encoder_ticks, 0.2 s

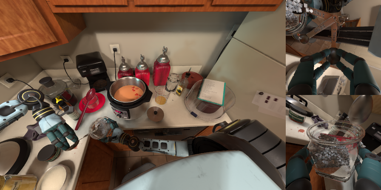R joints 3 17 -58 93 -80 -17 150, 432 89 83, 76 63 -17, 60 -58 56, 104, tips 18 -59 132, 19 61 131, -19 58 132, -19 -56 131. L joints 82 52 -93 92 -49 104 -114, 348 195 252, -73 -31 -61, -56 -24 79, 13, tips 19 14 130, 19 -15 131, -19 -16 131, -19 15 131. Torso joints 891. Base. Head -25 49. Camera 125 -31 678, 59 -27 -76, -42 -91 0
2078,2245,1384,3106,1136,1850,3756,104,18,-59,132,19,61,131,-19,58,132,-19,-56,131,2980,2639,988,3094,1495,3237,748,13,19,14,130,19,-15,131,-19,-16,131,-19,15,131,891,0,0,2048,1766,2608

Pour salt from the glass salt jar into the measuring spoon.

2076,2246,1384,3109,1125,1848,3764,89,18,-33,136,19,9,128,-19,9,128,-19,-8,127,2962,2619,990,3033,1538,3269,735,0,18,3,126,19,3,123,-19,3,122,-19,-3,123,892,0,0,2048,1766,2608
